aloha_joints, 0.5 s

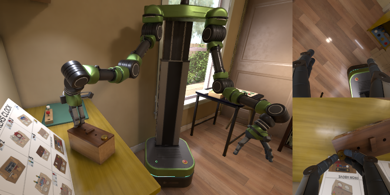R joints 27 48 52 -40 -109 -82, 613 -566 934, 1 0 -100, 71 71 1, 13, tips 0 -16 145, 12 15 146, -12 15 147. L joints 16 22 68 41 -100 58, 613 282 767, 22 -6 -97, -25 -97 0, 126, tips 0 75 145, 12 -74 147, -12 -74 147. Torso joints 615. Base. Camera 1159 -273 1258, -94 2 -34, 1 100 3
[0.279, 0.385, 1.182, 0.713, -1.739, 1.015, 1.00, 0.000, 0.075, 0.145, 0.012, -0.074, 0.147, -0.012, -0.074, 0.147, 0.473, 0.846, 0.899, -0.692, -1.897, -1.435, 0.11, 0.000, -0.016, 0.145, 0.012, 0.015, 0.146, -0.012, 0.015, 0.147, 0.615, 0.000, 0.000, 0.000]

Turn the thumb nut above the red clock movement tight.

[0.279, 0.382, 1.187, 0.714, -1.741, 1.017, 1.00, 0.000, 0.075, 0.145, 0.012, -0.074, 0.147, -0.012, -0.074, 0.147, 0.468, 0.706, 1.178, -0.675, -1.646, -1.966, 0.10, 0.000, -0.016, 0.146, 0.012, 0.015, 0.147, -0.012, 0.015, 0.146, 0.615, 0.000, 0.000, 0.000]
